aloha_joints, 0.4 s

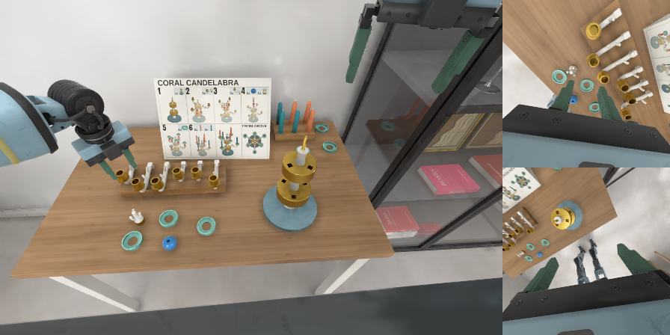R joints 139 46 -96 100 -64 104 -105, 430 -240 502, 0 -1 -100, -33 -94 1, 110. L joints 99 44 -93 81 -94 81 79, 554 305 205, 2 0 -100, 66 -75 1, 44. Torso joints 485. Base. Camera 134 -6 664, 65 -5 -75, -8 -100 0
[1.727, 0.772, -1.616, 1.410, -1.647, 1.422, 1.373, 0.40, 2.422, 0.796, -1.671, 1.742, -1.113, 1.819, -1.824, 1.00, 0.485, 0.000, 0.000, 0.000]

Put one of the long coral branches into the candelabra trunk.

[1.670, 0.712, -1.611, 1.235, -1.663, 1.359, 1.852, 0.40, 2.425, 0.796, -1.670, 1.742, -1.112, 1.821, -1.824, 1.00, 0.484, 0.000, 0.000, 0.000]
